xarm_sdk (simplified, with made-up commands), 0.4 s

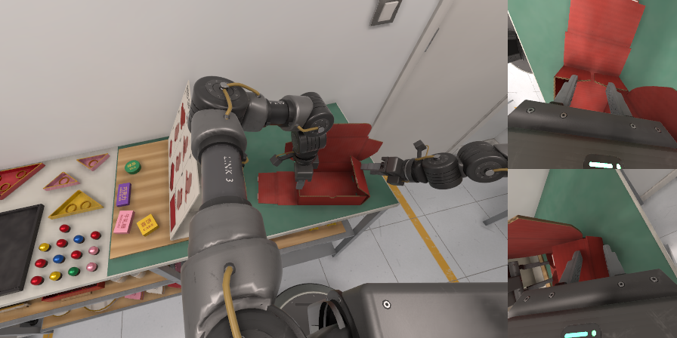R 535 -115 77, 50 50 -71, -1 -82 -58, 40. L 510 122 71, 1 0 -100, 100 -2 1, 54. Base. Camera 101 247 766, 54 3 -84, 0 -100 -3
right.set_servo_cartesian([535.3, -115.2, 77.2, -141.1, -23.5, -18.7])
right.set_gripper_position(310)
left.set_servo_cartesian([510.3, 121.8, 71.4, 179.3, 0.2, 88.9])
left.set_gripper_position(414)
base.move(0.0, 0.0, 0.0)

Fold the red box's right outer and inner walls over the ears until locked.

right.set_servo_cartesian([541.3, -75.3, 57.5, -168.0, -32.5, -7.8])
right.set_gripper_position(309)
left.set_servo_cartesian([512.2, 124.5, 55.4, 180.1, 0.2, 88.8])
left.set_gripper_position(433)
